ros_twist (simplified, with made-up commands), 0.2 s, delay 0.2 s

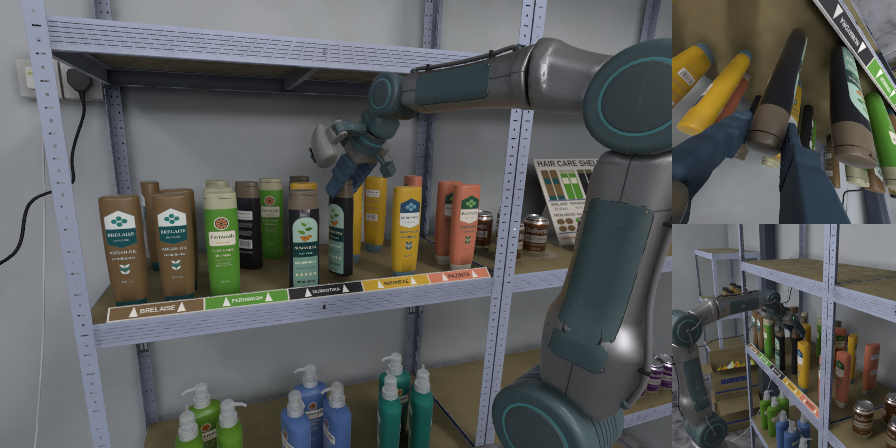R 494 178 1226, 61 28 -74, -43 90 -1, 39. Base. Camera -295 415 1333, 93 -29 -22, -29 -96 1

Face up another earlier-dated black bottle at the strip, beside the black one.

twist: {linear: {x: -0.035, y: -0.012, z: 0.000}, angular: {x: 0.02, y: 0.00, z: 0.70}}
gripper: {position: 0.029}
cmd_vel: {linear: {x: 0.000, y: 0.000}, angular: {z: 0.00}}
